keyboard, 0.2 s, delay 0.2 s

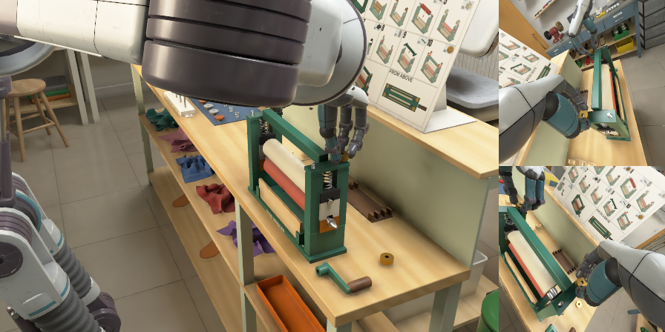R 160 437 877, 0 100 0, 68 0 74, 16, tips 20 40 152, 34 76 153, 9 77 153. L 46 438 1160, 1 100 1, -75 0 66, 15, tips 26 -41 153, 34 -79 155, 8 -73 153. Base. Camera 672, -2 47 88, 100 4 0

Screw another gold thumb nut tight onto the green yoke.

R> r1 e8 x15 thumb 1 0 -1 index -1 -1 0 L> e1 x15 thumb -2 1 0 index 0 1 0
